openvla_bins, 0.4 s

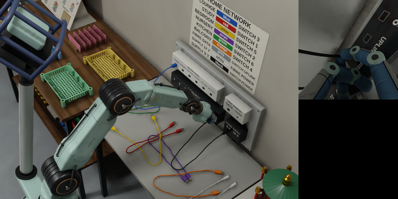R 275 89 1845, 49 34 80, 66 -75 -9, 21, tips 0 28 102, 9 -11 138, -7 -12 139. Base. Camera 1465, 1 -72 -70

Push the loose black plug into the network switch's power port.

125 130 127 127 128 128 5 128 128 128 128 126 127 129 127 127 128 128 128
